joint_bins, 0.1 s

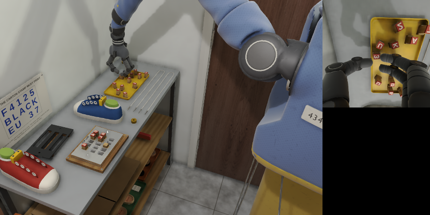R joints 28 125 -114 87 -9 33 -32, -109 -1038 862, 1 0 -100, -24 97 0, 16, tips 0 -20 158, 15 18 160, -15 18 160. Torso joints 688. Base. Camera 856 -39 1670, -64 -47 -60, -61 80 2

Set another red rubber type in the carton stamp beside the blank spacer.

129 127 127 127 128 128 128 26 128 128 128 128 128 128 128 128 128 128 128 128 128
